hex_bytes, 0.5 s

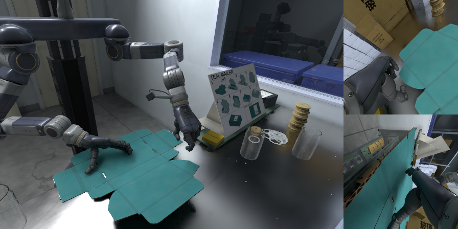R -205 520 524, 53 59 -61, 76 -1 65, 96, tips 15 -37 106, 20 130 107, 4 130 108, -13 131 105, -31 124 84. L 58 414 522, 0 100 -2, -47 2 88, 30, tips 15 -16 107, 16 -78 107, 6 -44 74, -10 -40 66, -21 -39 60. Base. Camera 1275, 2 49 87, 100 -5 0

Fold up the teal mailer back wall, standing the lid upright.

88B7FE85C80080080000080F8028068008008008008008008008008008008008007995B385D7B77FD77DAFB800800800800800800800800800800800800800800800800800800
